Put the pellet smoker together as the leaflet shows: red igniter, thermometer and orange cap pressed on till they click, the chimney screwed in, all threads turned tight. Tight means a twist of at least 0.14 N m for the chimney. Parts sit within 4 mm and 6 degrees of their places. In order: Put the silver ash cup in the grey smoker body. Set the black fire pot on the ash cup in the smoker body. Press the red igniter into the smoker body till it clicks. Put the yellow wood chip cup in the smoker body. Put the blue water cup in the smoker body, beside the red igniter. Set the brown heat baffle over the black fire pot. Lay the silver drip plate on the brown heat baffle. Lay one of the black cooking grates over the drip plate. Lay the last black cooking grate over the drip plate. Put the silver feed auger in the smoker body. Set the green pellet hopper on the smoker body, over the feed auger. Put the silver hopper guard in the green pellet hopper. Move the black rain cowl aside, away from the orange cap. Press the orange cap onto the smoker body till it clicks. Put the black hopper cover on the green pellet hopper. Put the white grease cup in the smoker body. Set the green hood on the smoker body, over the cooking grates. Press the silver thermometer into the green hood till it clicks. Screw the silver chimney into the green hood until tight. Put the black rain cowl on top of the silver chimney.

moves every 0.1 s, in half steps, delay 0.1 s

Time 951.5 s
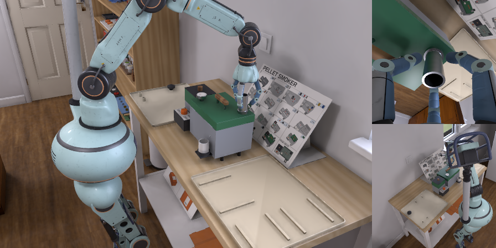C530 R555636532499600499572500430046t500469646i527515647m473516647e474541540

R500500500500388502500
R500500500500390500500
R500498500500390500500
R500498500500392502500
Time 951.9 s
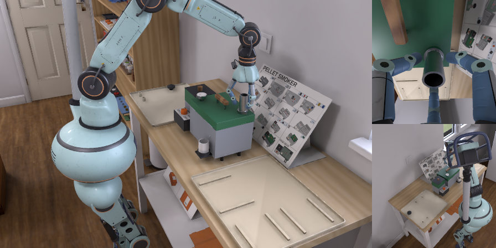C530 R555636532499600499600501506046t500469646i527515647m473516647e474541540

R500500500500390502500
R500500500500390500500
R500500500500388500500
R500500500500388500500
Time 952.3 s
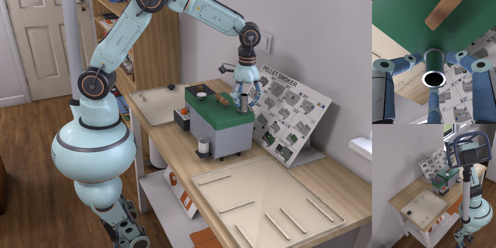C530 R555636532499600499563501578046t500469646i527515647m473516647e474541540

R500500500500390502500
R500500500500396502500t500504500i495498500m504498500
R500500500500434500500
Rt500504500i495498500m504498500
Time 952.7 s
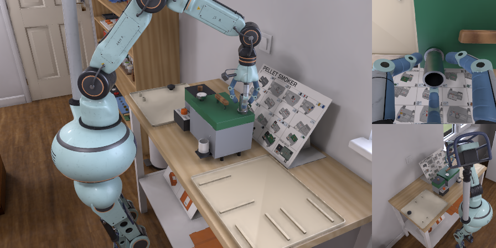C530 R555636532499600499501501600043t500471646i525515647m474515647e474541540

Rt500504500i495497500m504497500
Rt500504500i495497500m504497500
Rt500504500i495497500m504497500
Rt500504500i495497500m505498500
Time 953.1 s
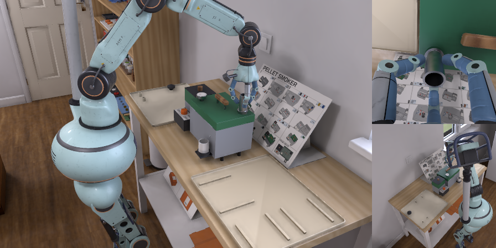C530 R555636532499600499498501600031t500476646i520512647m479511647e474541540

Rt500504500i500500499m505498500
Rt500502499i496497498m503499498
Rt500506497i489494495m509495495
Rt500508496i485491493m512493493
Ri486492494
R500500500500506500500m512494495
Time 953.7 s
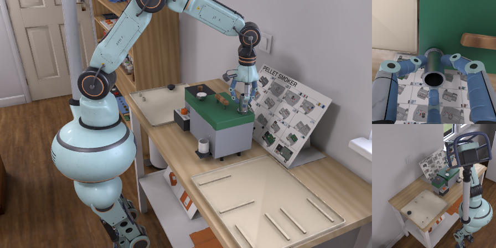C530 R555636532499600499498501600027t500478646i518511647m481510646e474541540

R500500500500546500500
R500500500500588500500
R500502500500606500500t500508497i486494494m511493495
R500502500500610498500t500510496i484493493m513491494
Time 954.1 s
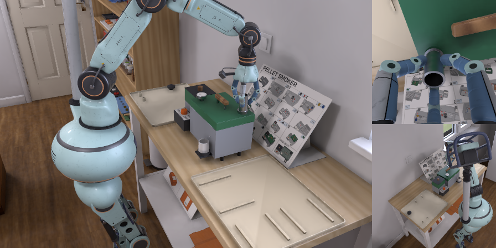C530 R555636532499600499550501586026t500479646i519509647m482511646e474541540

R500502500500610498500t500511495i482493491m514490492
R500502500500610500500t500512495m515490492
R500502498500610500500m515490492
R500502498500610500500
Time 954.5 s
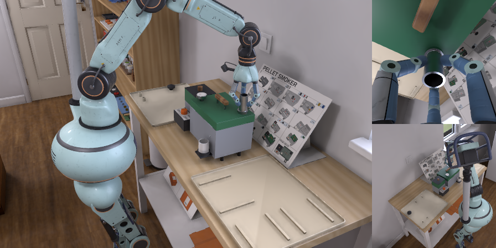C530 R555636532499600499595501532026t500479646i518510646m482511646e474541540

R500502500500612500500
R500502500500610500500
R500502500500612498500
R500502500500612498500
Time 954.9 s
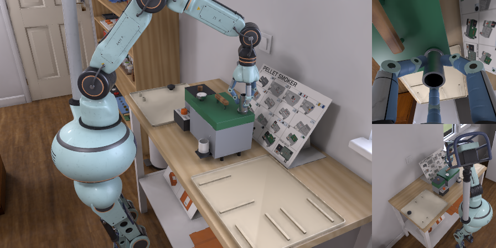C530 R555636532499600499588501452026t500479646i518510646m482511646e474541540

R500502500500612500500
R500502498500612500500
R500502500500612500500i482493491m515489492
R500502500500610500500
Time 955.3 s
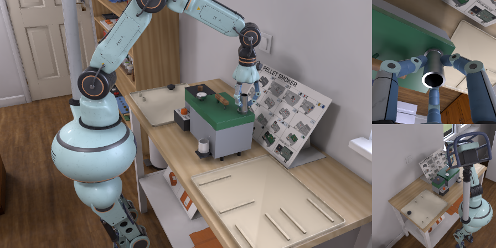C530 R555636532499600499523500403026t500479646i518510646m482511646e474541540

R500502500500610500500
R500502500500612498500
R500502500498612498500
R500502500498610500500
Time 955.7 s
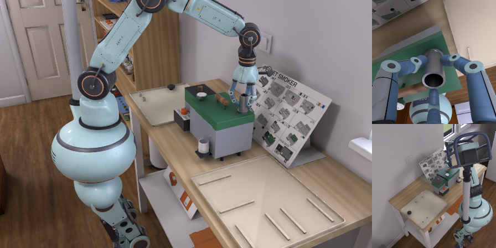C530 R555636532499600500443499418026t500479646i518510646m481510646e474541540

R500502500500610500500
R500502500500602500500
R500502500500564500500
hold
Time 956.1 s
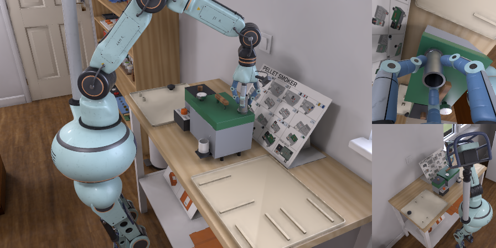C530 R555636532499600499402499480026t500479646i518510646m481510646e475541540

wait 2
Rt500506498i491497497m508494497
R500500500500500500500t500499500i499500500m501500500
Rt500498500i502501500m498501500
R500502500t500496500i503502500m497502500
Rt500492500i508505500m493504500
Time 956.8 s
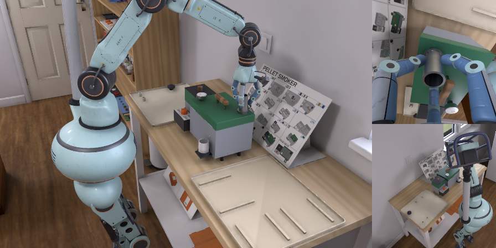C530 R555636532499600500401499485030t500477646i520511647m480511647e474541540

Rt500492501i508505500m493504500
Rt500495501i506503500m495503500
Rt500498500i502501500
R500500500500474500500
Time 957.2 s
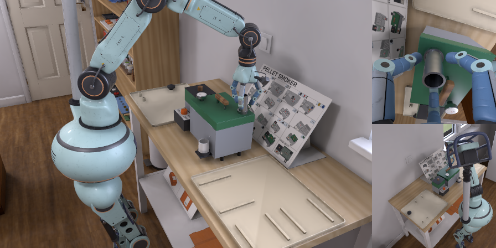C530 R555636532499600499401499485046t500469647i527515647m473515647e475541540

R500500500500432500500
R500500500500404500500
R500500500500394500500
R500500500500390500500
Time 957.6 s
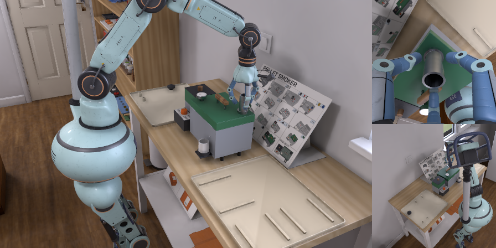C530 R555636532499600499423499437046t500469646i527515647m473515647e474541540

R500500500500390500500
R500498500500392502500
R500498500500392502500
R500500500500392500500
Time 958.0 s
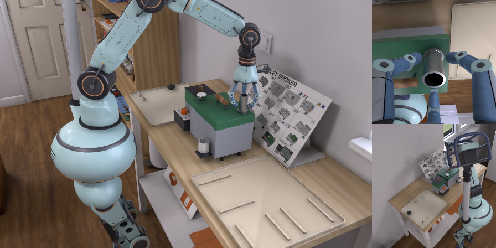C530 R555636532499600499494499400046t500469646i527515647m473515647e474541540

R500500500500392500500
R500500500500390502500
R500500500500390502500
R500500500502392500500
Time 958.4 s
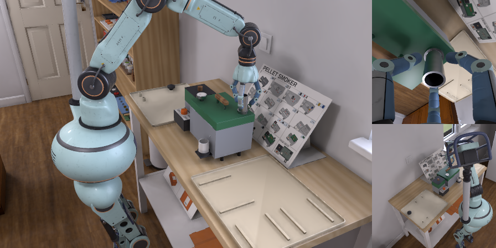C530 R555636532499600499576500435046t500469646i527515647m473515647e474541540

R500500500502392500500
R500500500500392502500
R500500500498392502500
R500500500500392500500
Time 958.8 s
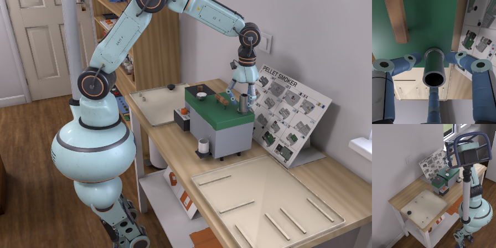C530 R555636532499600499599501511046t500469646i527515647m473515647e474541540

R500500500500392500500
R500500500500392500500
R500500500500390502500
R500500500500392502500
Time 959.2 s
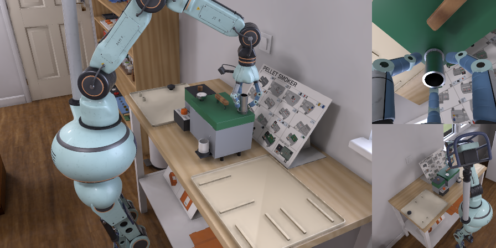C530 R555636532499600499560501580046t500469646i527515647m473515647e474541540

R500500500500392500500
R500500500500390500500
R500500500500392500500
R500500500500392500500
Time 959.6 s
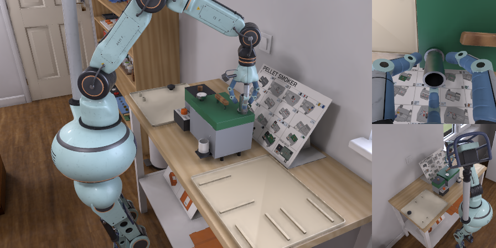C530 R555636532499600499493501600046t500469646i527515647m473515647e474541540

R500498500500392500500
R500498500500416500500t500504500i495497500m504498500
R500500500500460500500
Rt500504500i495497500m504498500
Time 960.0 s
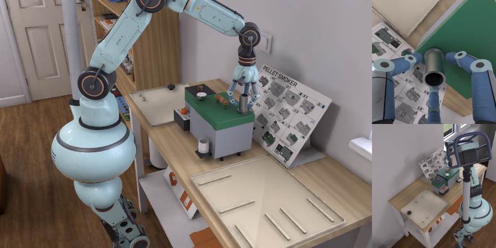C530 R555636532499600499432500573042t500471646i525514647m474515647e474541540

Rt500504500i495497500m504497500
Rt500504500i495497500m504497500
Rt500504500i495497500m504497500
Rt500504500i499500499m505498500
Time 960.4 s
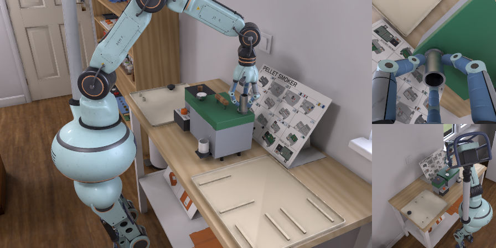C530 R555636532499600499431500572031t500476646i520511647m479511647e474541540

Rt500504500i499500499m501500500
Rt500499500i497499499m502499499
Rt500507497i486492494m512493494
Rt500515493i477487488m522488488
Rt500521490i472484482m527485483
R500500500500524500500t500520490
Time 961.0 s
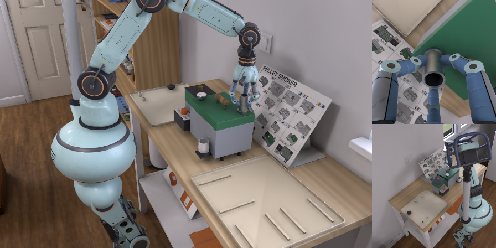C530 R555636532499600499431500573026t500479646i518510647m481510646e474541540

R500500500500568500500
R500500500500600500500
R500502500500610500500i472486483
R500502500500612500500
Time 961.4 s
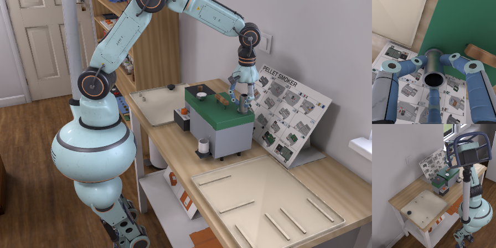C530 R555636532499600499488500599025t500480646i518509646m482511646e474541540

R500502500500612500500
R500502500500612500500
R500502500500612500500
R500502500500612500500
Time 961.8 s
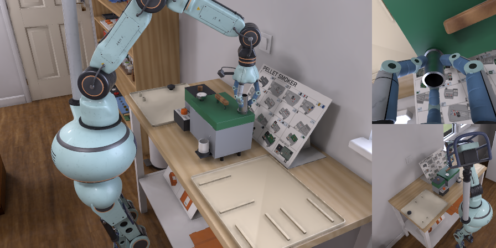C530 R555636532499600500557501582025t500480646i518509646m482511646e474541540

R500502500500612498500
R500502500500610498500i471487483m525484484
R500502500500610500500
R502502500500612500500
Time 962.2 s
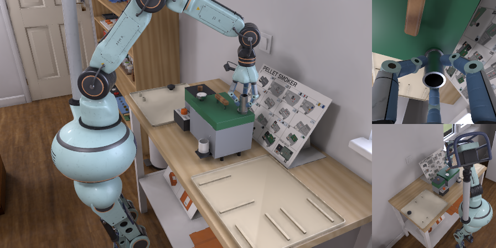C530 R555636532499600500599501513025t500480645i518510646m482511646e474541540

R500502500500612500500
R500502500500610500500
R500502498500612500500
R500502498498610500500
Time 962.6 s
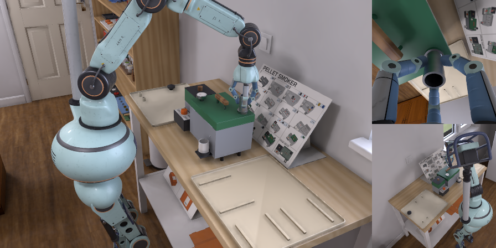C530 R555637532499600500568501427025t500480646i518510646m482511646e474541540

R500502500498610500500
R500502500500612500500
R500502498500610498500
R500502500500610500500
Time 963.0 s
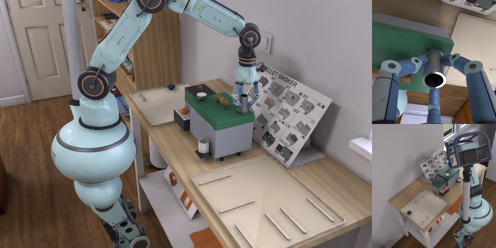C530 R555637532499600500492500400025t500480646i518509646m482511646e474541540

R500502500500610500500i471488482m524484484
R500502500500588500500i470490482m522481484
R500500500498540500500i469493483m520479485
R500500500498512500500i468495483m519477485
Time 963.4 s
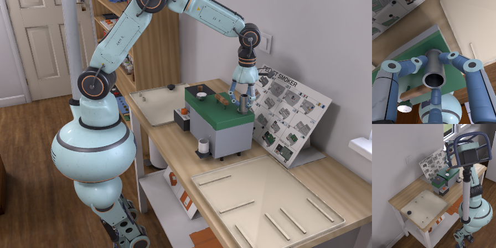C530 R555637532499600499438499422025t500480645i520505646m485514645e475541540

R500500500500502500500
Ri467496483m518476485
hold
Rt500510496i483495493m511490494
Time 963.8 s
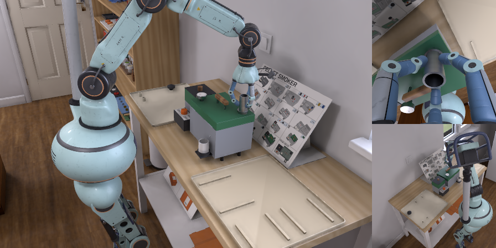C530 R555637532499600499438499422025t500480645i519506646m484514646e475541540

Rt500501500i500499500m501500500
Rt500498500i502500500m499501500
Rt500496500i503502500m497502500
Rt500490500i508507500m491503500
Rt500489500i508509499m488502500
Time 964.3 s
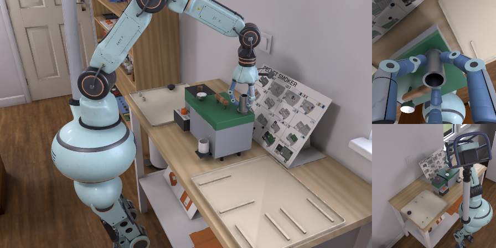C530 R555637532499600499437499422031t500476646i522507647m482516646e474541540

Rt500493501i506508500m491501501
Ri502505500m495499500
Ri499502500
hold
Ri499500500
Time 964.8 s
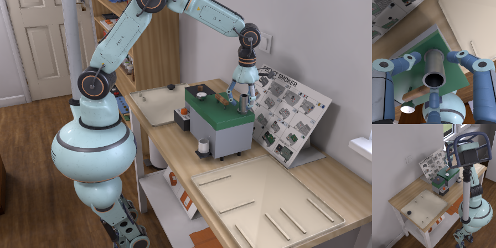C530 R555637532499600499437499422048t500468647i528516646m472516646e475541540

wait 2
R500482500
R500462500
R498440500
R497430505500498500500
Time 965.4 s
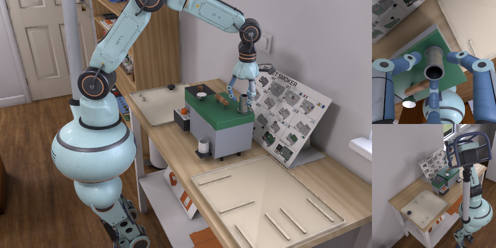C530 R555631532499600499437499422048t500468647i528516646m472516646e473540540

R483434533500490500500
R468450566500480500500t500494499i505503500m495503500
R456482590500472502500i506504500m494503500
R453512599500468502500t500494500
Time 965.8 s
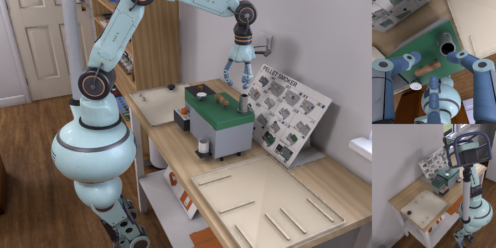C530 R549619545499600499448499414056t500464646i531518646m469518646e464535544

R454530601500466500500
R452536601502462500500
R450536601502462502500
R450536601502460502500
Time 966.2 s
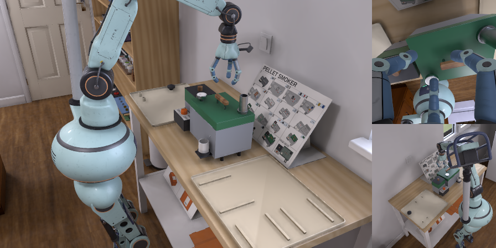C530 R538626567499600499474499404062t500461647i534520646m466519646e459532551

R453536599502458500500
R452536601502456500500
R452534601502456502500
R452534601502454502500
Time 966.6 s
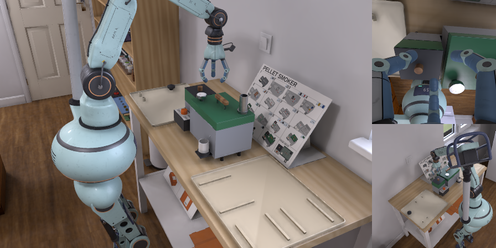C530 R527634589499600499507499400062t500461647i534520646m466519646e456532558

R454536601502454500500
R453536599502454500500
R451536599502454502500
R452536601502452502500
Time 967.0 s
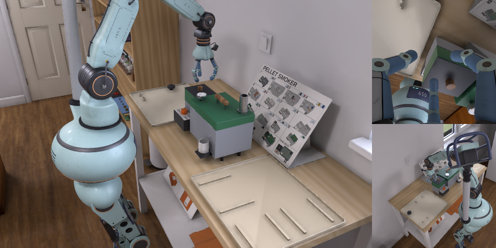C530 R517642611500600499541499409062t500461647i534520646m466519646e456535567

R454536601502454500500
R452536601502454500500
R452534601502454500500
R452534601502456500500
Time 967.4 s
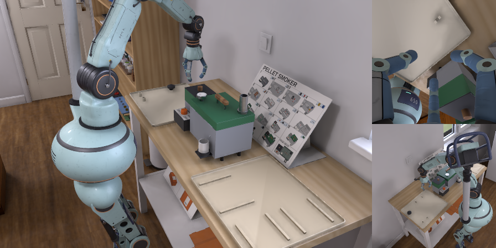C530 R507649630500600499567499426062t500461647i534520646m466519646e457538576

R452536601502456502500
R454536601502456502500
R452536601502458500500
R452534601502462500500
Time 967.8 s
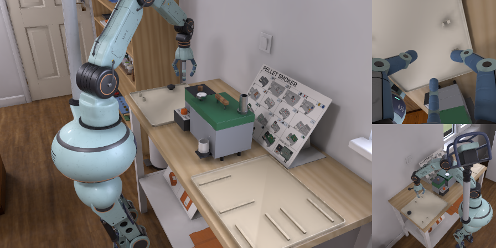C530 R495657655500600499589500455062t500461647i534520646m466519646e456548593

R452534601502464500500
R452536601502464500500
R454536601502466500500
R457534594502472500500
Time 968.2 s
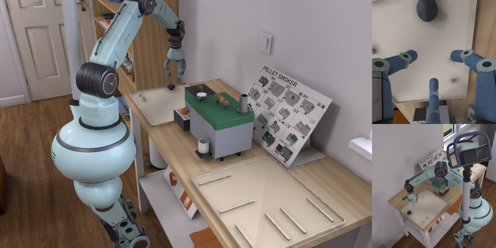C530 R486664674500600499597500478062t500461647i534520646m466519646e454557604

R463528581502478500500
R472522561502484500500
R485512533502492500500
hold
